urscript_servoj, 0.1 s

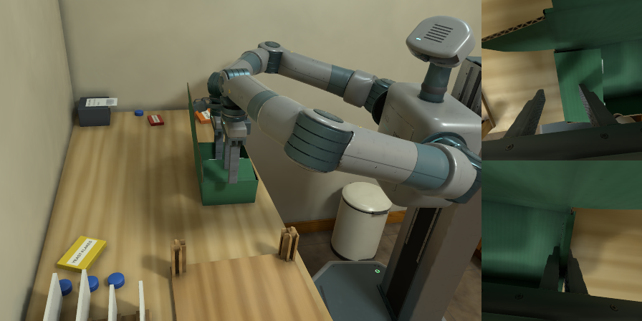R joints 99 35 -97 98 -83 87 -125, 624 -176 22, 1 0 -100, 13 -99 0, 9. L joints 111 21 -100 95 109 -87 79, 595 52 110, 0 1 -100, 13 -99 -1, 65. Torso joints 521. Base. Camera 662 1001 711, -9 -86 -51, -100 6 7
servoj([1.7348, 0.6111, -1.6888, 1.7144, -1.4503, 1.5263, -2.1789]) # right
rq_move(237) # right
servoj([1.9389, 0.3594, -1.7375, 1.6526, 1.9060, -1.5211, 1.3824]) # left
rq_move(126) # left
set_torso([0.521])
set_base([0.000, 0.000, 0.0000])

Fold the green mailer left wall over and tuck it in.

servoj([1.7307, 0.6083, -1.6895, 1.7065, -1.4437, 1.5270, -2.1821]) # right
rq_move(247) # right
servoj([1.9039, 0.3450, -1.7625, 1.6644, 1.8709, -1.4696, 1.3988]) # left
rq_move(114) # left
set_base([0.000, 0.000, -0.0004])
